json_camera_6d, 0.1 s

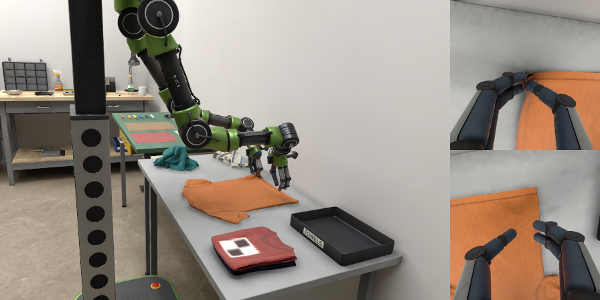R 221 140 1383, 9 94 32, 39 26 -88, 27, tips 0 -23 145, 12 21 146, -12 21 146. L 155 116 1658, 14 95 27, 41 19 -89, 0, tips 0 7 143, 12 -7 145, -12 -7 145. Base. Camera 1372, 5 -96 -27
{"right": {"position": [0.221, 0.140, 1.383], "rotation": [0.917, -0.207, 0.340, 0.387, 0.263, -0.884], "gripper": 0.027, "thumb": [0.000, -0.023, 0.145], "index": [0.012, 0.021, 0.146], "middle": [-0.012, 0.021, 0.146]}, "left": {"position": [0.155, 0.116, 1.658], "rotation": [0.903, -0.233, 0.360, 0.406, 0.193, -0.893], "gripper": 0.000, "thumb": [0.000, 0.007, 0.143], "index": [0.012, -0.007, 0.145], "middle": [-0.012, -0.007, 0.145]}, "base": [0.000, 0.000, 0.000]}

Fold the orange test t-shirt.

{"right": {"position": [0.159, 0.130, 1.408], "rotation": [0.926, -0.180, 0.333, 0.372, 0.267, -0.889], "gripper": 0.027, "thumb": [0.000, -0.023, 0.146], "index": [0.012, 0.021, 0.146], "middle": [-0.012, 0.021, 0.146]}, "left": {"position": [0.155, 0.116, 1.658], "rotation": [0.903, -0.232, 0.360, 0.406, 0.193, -0.893], "gripper": 0.000, "thumb": [0.000, 0.003, 0.141], "index": [0.012, -0.003, 0.143], "middle": [-0.012, -0.002, 0.144]}, "base": [0.000, 0.000, 0.000]}
